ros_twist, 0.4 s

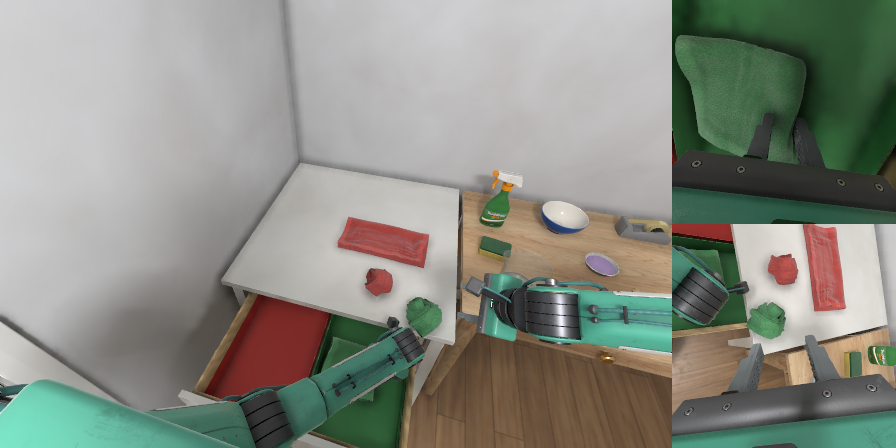R 565 -145 998, 50 38 -78, 84 -1 54, 50. L 497 21 665, 0 31 -95, 0 -95 -31, 26. Base. Head 16 44. Camera 134 20 1586, 69 20 -70, 28 -96 0

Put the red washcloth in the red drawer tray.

right_twist: {linear: {x: 0.000, y: 0.000, z: 0.000}, angular: {x: 0.00, y: 0.00, z: 0.00}}
right_gripper: {position: 0.050}
left_twist: {linear: {x: -0.001, y: -0.038, z: 0.051}, angular: {x: -0.32, y: 0.01, z: 0.00}}
left_gripper: {position: 0.026}
cmd_vel: {linear: {x: 0.000, y: 0.000}, angular: {z: 0.000}}
head: {pan: 0.00, tilt: 0.00}
